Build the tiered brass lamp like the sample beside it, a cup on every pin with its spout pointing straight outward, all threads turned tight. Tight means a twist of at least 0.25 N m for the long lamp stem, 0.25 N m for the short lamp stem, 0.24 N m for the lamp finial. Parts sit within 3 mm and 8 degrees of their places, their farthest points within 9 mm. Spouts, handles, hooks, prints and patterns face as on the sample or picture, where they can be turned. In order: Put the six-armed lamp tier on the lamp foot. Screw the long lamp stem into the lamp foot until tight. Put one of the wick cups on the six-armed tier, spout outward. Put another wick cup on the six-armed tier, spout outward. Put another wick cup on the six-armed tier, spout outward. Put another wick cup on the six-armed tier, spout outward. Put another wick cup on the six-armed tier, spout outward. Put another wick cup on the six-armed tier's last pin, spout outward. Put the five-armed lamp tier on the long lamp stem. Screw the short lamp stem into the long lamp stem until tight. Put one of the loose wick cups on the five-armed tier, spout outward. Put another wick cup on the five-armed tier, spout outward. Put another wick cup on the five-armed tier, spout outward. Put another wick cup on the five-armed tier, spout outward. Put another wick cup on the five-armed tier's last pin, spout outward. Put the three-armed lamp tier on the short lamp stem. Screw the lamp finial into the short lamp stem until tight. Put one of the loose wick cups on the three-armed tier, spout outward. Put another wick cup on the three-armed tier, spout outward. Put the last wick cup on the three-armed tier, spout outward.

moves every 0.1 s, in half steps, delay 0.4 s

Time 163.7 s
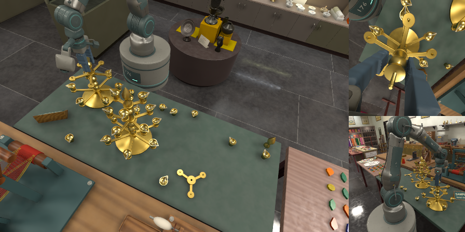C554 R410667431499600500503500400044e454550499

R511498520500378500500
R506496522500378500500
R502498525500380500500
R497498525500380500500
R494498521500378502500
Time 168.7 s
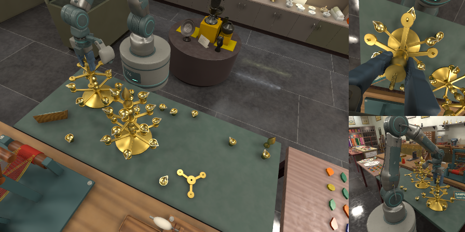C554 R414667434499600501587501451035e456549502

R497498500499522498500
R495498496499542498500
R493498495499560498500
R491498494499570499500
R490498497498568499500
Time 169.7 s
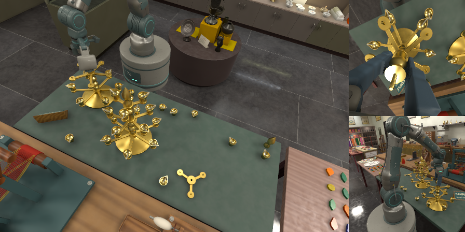C554 R412667432500600501543501410035e455550499

R499498502498502499511
R499498502498500499500
R500498500
R501498498
hold
hold
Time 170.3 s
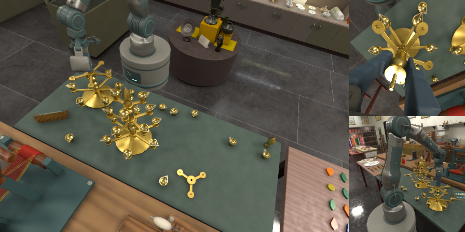C554 R412667432500600500530500405035e454550499

hold
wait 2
R501476503
R501448503
R501418503
R503404503500498500504
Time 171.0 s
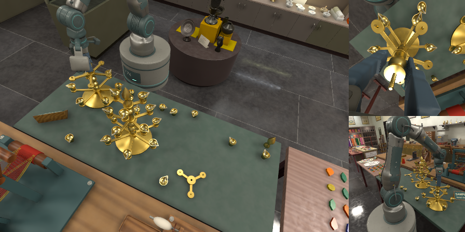C554 R412667432500600500530500405046e454550499

R506410502500496500500
R517432499500490500500
R544468494502474501500
R574494490500454500500
R599516487500434500500
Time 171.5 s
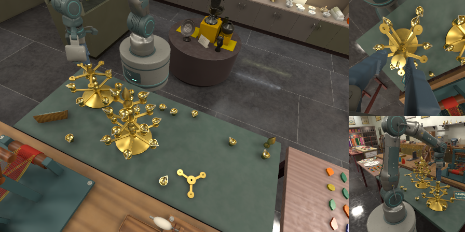C554 R412653432500600499530499405046e458548505

R612526486500420500500
R615534484500412497500
R610534485500408497500
R604534486500408497500
R601534488499408498500
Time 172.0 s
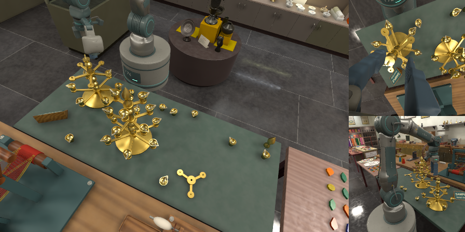C554 R425645429499600500558500419050e463547511

R597536488499408496500
R593538488499408496500
R591542488500408496500
R590544488500408498500
R590548490501408498500
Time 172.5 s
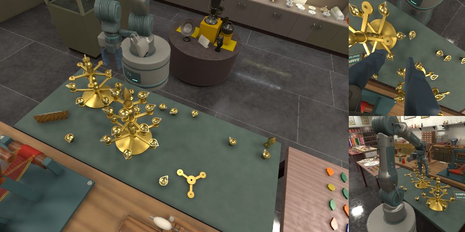C554 R453654425499600500599501487050e466547510

R589552490499408497500
R587558490500408497500
R587564489500408497500
R586572488501410497500
R586578488501410497500
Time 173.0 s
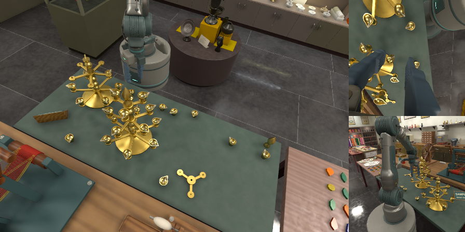C554 R477666422500600501576499564050e470549500

R585584488500414498500
R582588488500418498500
R576592490500428500500
R566590492500440500500
R547574495499458497500
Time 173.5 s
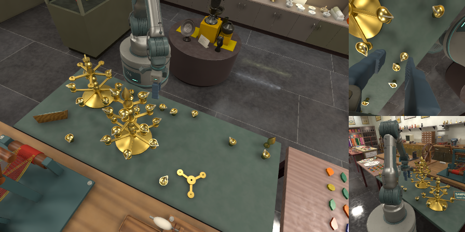C554 R499683418499600503505497600050e479554484

R527554496499474497500
R510528499498488499500
R503510502498496499500
hold
hold
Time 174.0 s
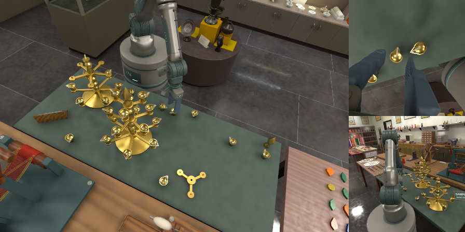C554 R518706416497600503448496585050e494566467

hold
hold
R499496502
R497496501
hold
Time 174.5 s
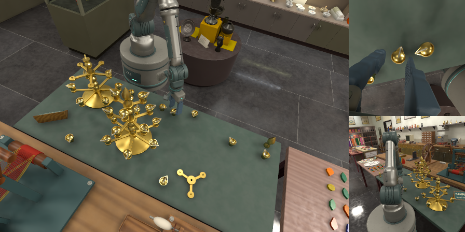C554 R519710415498600503443497582050e495568465

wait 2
R501512503500502500500
R501526503500504500500
R499540502
R500542500497502501494
R500534500
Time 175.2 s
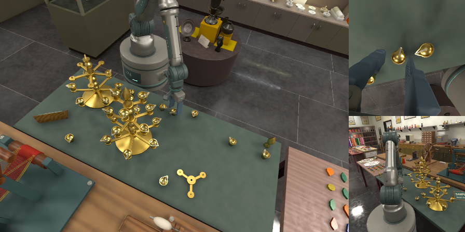C554 R519710415498600502443497582050e495568465

R503518499500500500500
R501506498
hold
hold
R501496503498500499489
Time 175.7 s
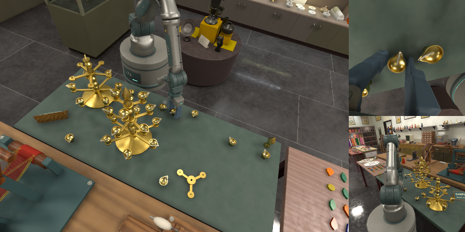C554 R519720415498600502445497583044e498573459

hold
hold
hold
hold
hold
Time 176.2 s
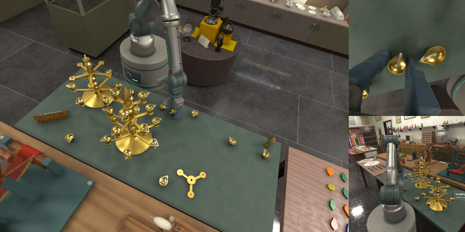C554 R519720415498600502445497583036e498574458

R498472503
R495442504
R484410506500502500500
R467394514500506500500
R440400523500512500500
R415418533500518500500
R396438540502522501500
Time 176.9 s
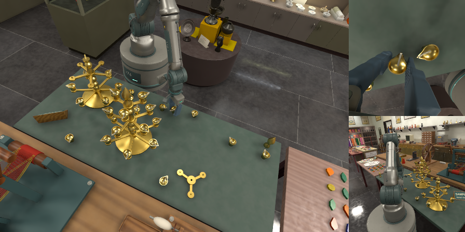C554 R519713415498600502445498583036e497571462

R388446545502524501500
R388448549501526503500
R393442553501528503500
R400432553501528503500
R403426552499528502500
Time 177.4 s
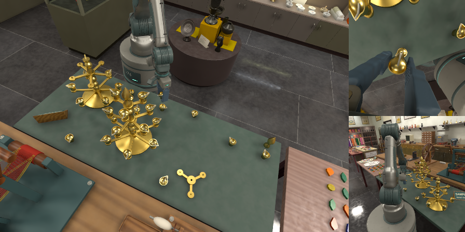C554 R499691422499600502457498590036e482557480

R405422550499528502500
R407418551502530502500
R406418549502532502500
R406420547502536502500
R401424546502538502500
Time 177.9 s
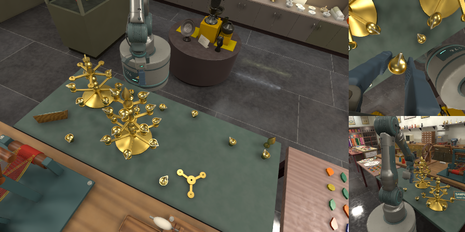C554 R473675434500600502481499598036e469548503

R398428545502540502500
R391438543500542502500
R385452540501544504500
R378476532503544503500
R376500525503542503500
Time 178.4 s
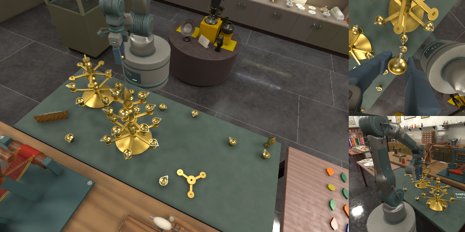C554 R448655446501600502511498599036e469547526

R374530514501538502500
R379550508501534502500
R394570504502526503500
R409578500501520504500
R439572497500512503500
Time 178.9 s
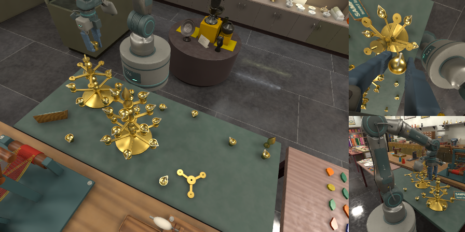C554 R418648455502600502548497588036e471547525

R466556499500508503500
R487532500
hold
R500500500
hold
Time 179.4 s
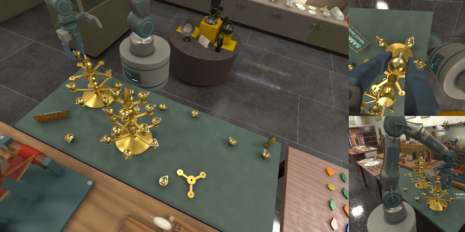C554 R396666455502600502563497578036e455548508

hold
hold
hold
R504498499
hold
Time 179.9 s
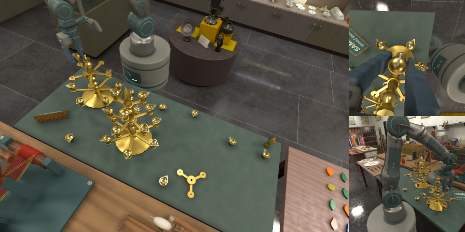C554 R395669455501600502564498577036e452549506

hold
R501496502
hold
R503500503
R504506502
R504508502502500499500
R504510502
R503510500
R503512500
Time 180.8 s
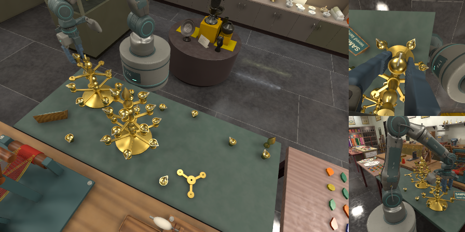C554 R395669455501600502564498577036e452549506

R501512502
R501512502
R501508502
hold
hold
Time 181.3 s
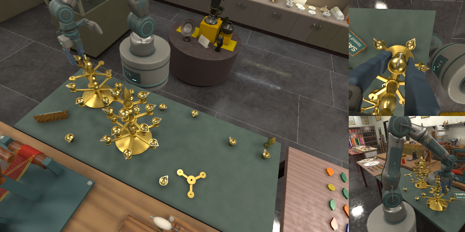C554 R395672455502600503564497577036e450550504

R501502502500500500511
R501500502
R503500503
R505498503
hold
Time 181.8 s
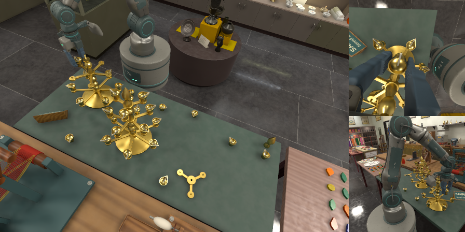C554 R395674455502600502564497577036e449550504

hold
hold
R501474502
R504446502500500500503
R509412498500502500500
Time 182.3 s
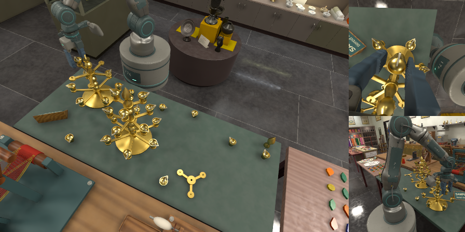C554 R396674455502600502564497577047e450550504

R519394492
R544394478500498500500
R570410465500492500500
R594436453499486498500
R605460446500482497500
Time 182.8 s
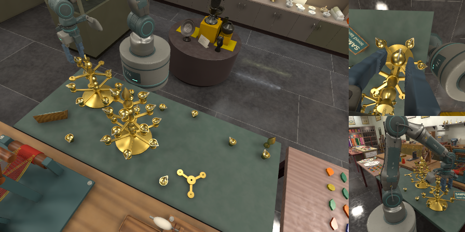C554 R396665455502600502564497577050e454549508

R613482444500482497500
R616496442499482498500
R618508446499484498500
R618516451499484498500
R616528453501486497500
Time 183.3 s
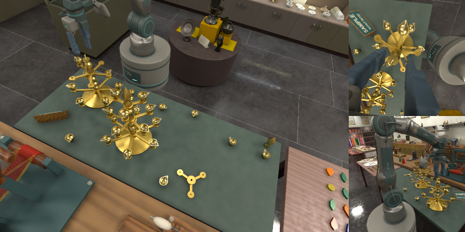C554 R414645445501600503558497581050e465547517

R616538457498488496500
R613548462498490496500
R612556469498492496500
R609564473499494498500
R605572481499494498500
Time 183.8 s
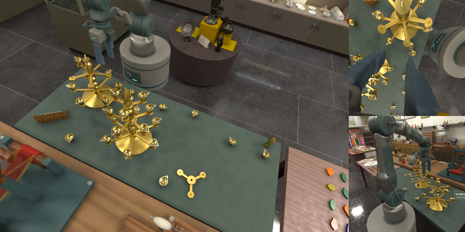C554 R443647431500600503546497589050e466547515

R602578487
R597582493
R592588498498498496500
R588594502
R583598506499496498500
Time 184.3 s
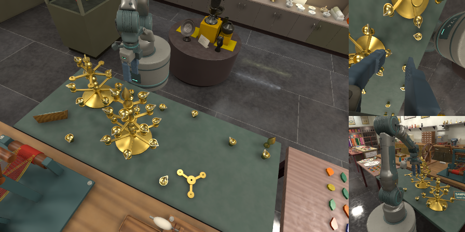C554 R471662423500600503540497592050e469548503

R577600509
R569602511
R558602509
R538586509
R519562505499502498500
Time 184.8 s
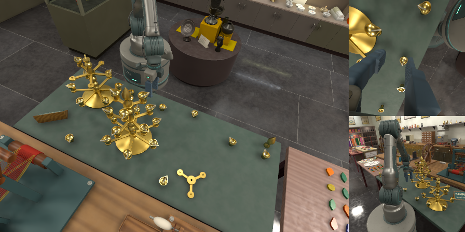C554 R495685422500600503538497593050e477553486

R507532506
hold
hold
hold
hold
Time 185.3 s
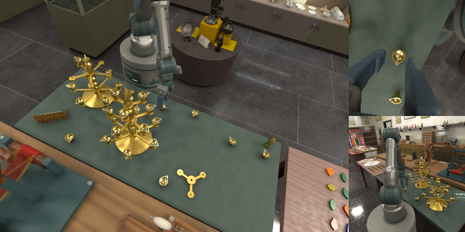C554 R507708423500600503537497593050e488563470

hold
R499498503
R497498503
hold
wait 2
R498512501500496500500
